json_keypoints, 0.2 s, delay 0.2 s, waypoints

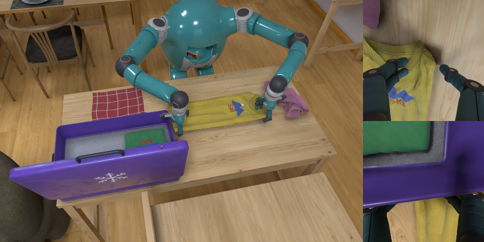R 558 -221 29, -16 -1 -99, -99 0 16, 60, tips 0 -40 145, 12 37 146, -12 38 147. L 564 203 31, -14 0 -99, 99 0 -14, 60, tips 0 40 145, 12 -37 146, -12 -38 147. Base. Camera 1339 -383 1097, -60 14 -79, 21 98 1
{"right": {"points": [577.6, -220.4, 147.9, 597.5, -221.4, 23.0, 518.9, -221.1, 35.9], "thumb": [0.0, -39.5, 145.3], "index": [11.5, 36.8, 146.4], "middle": [-11.5, 37.6, 146.5]}, "left": {"points": [581.5, 203.5, 149.6, 603.9, 203.4, 25.1, 524.5, 203.1, 36.6], "thumb": [0.0, 40.0, 145.4], "index": [11.5, -37.1, 146.5], "middle": [-11.5, -37.6, 146.7]}, "base": [0.0, 0.0, 0.000]}

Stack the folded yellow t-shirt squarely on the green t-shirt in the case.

{"right": {"points": [576.6, -220.2, 151.6, 603.6, -221.4, 28.0, 524.0, -220.9, 36.5], "thumb": [0.0, -40.4, 145.0], "index": [11.5, 38.2, 146.7], "middle": [-11.5, 37.8, 146.1]}, "left": {"points": [581.4, 203.0, 152.9, 610.3, 202.6, 29.8, 530.9, 202.4, 37.0], "thumb": [0.0, 39.6, 145.5], "middle": [-11.5, -38.0, 146.7]}, "base": [0.1, -0.5, -0.001]}
